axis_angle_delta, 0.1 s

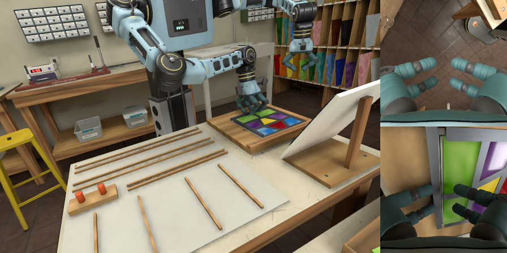R 360 73 869, 22 -5 -97, 94 -24 22, 28, tips 19 -22 109, 19 22 109, -19 22 109, -19 -22 109. L 397 332 979, 0 0 -100, -86 -51 0, 20, tips 19 18 109, 19 -18 109, -19 -18 109, -19 18 109. Base. Camera 818 -554 1211, -74 52 -43, 62 77 -13

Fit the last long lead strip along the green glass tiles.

right position: 1.3 -0.3 0.0; rotation: 0.70 -0.68 -0.24 0.2; thumb: 0.0 0.0 0.0; index: 0.0 0.0 0.0; middle: 0.0 0.0 0.0; ring: 0.0 0.0 0.0
left position: 0.0 0.0 0.0; gripper: 2.0; thumb: 0.0 0.0 0.0; index: 0.0 0.0 0.0; middle: 0.0 0.0 0.0; ring: 0.0 0.0 0.0
base: 0.0 0.0 0.0
